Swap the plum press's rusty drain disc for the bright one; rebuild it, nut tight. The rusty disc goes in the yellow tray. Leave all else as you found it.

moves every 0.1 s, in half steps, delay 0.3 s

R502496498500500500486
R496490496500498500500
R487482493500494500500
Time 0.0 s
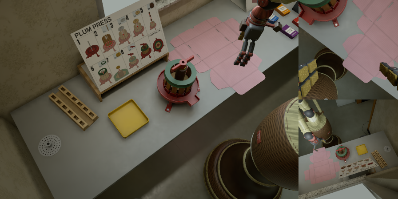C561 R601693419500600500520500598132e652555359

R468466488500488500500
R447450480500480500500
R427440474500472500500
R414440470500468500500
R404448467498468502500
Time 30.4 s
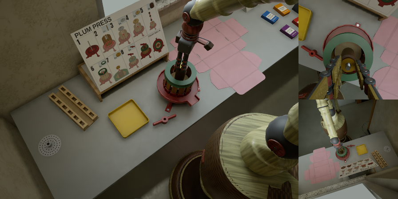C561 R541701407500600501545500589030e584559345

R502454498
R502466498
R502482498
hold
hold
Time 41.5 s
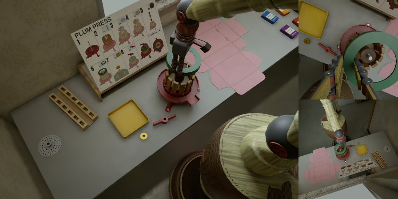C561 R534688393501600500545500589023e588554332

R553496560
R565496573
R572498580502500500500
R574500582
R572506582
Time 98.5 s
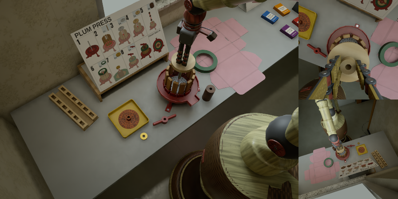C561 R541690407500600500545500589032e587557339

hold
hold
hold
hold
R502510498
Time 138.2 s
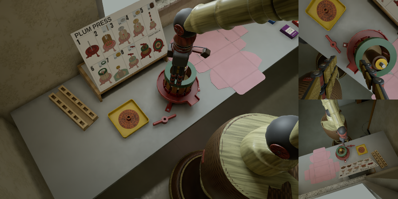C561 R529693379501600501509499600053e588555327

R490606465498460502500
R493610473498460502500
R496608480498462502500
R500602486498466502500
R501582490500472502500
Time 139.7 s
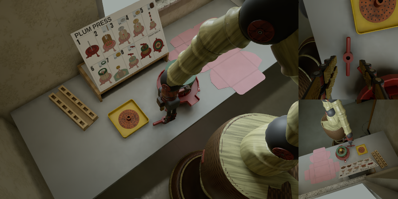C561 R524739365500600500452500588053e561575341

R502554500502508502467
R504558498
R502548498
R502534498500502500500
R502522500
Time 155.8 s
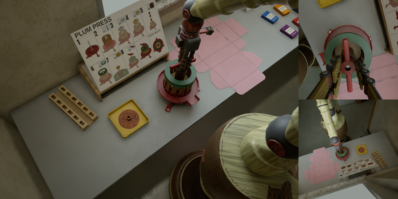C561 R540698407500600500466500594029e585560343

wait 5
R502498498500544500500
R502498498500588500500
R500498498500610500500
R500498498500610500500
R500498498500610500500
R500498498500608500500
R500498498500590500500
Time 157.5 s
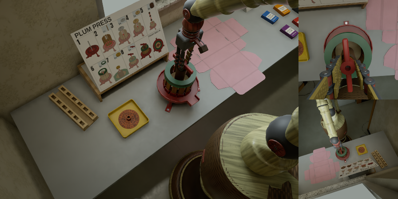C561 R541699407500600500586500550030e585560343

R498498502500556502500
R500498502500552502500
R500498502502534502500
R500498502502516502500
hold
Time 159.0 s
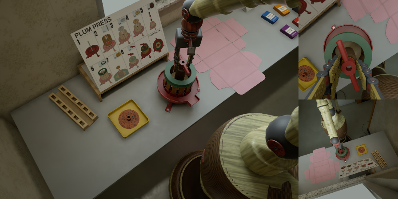C561 R540699407501600499600499508042e585560343

R507424491500500500530
R516410478
R528408463
R537418452
R537432452
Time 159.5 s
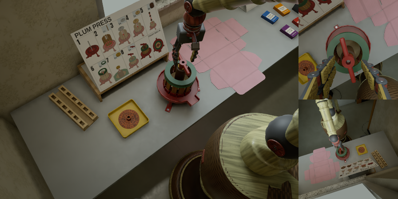C561 R541689406500600500599500515060e589557337

R528452463
R518470478
R509486489
hold
hold
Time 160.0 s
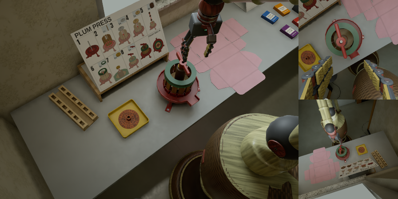C561 R549669396500600501599500515082e601551319

hold
hold
hold
hold
hold
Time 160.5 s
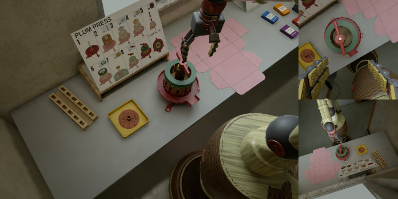C561 R549669395500600500599500515090e601551319

hold
hold
hold
hold
hold
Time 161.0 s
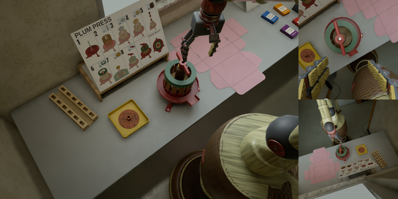C561 R549669395500600500599500515090e601551319

hold
hold
hold
hold
hold
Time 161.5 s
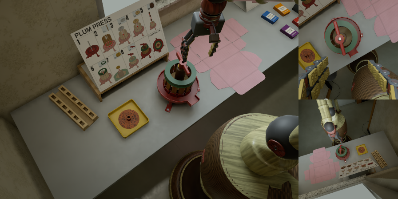C561 R549669395500600500599500515090e601551319

done
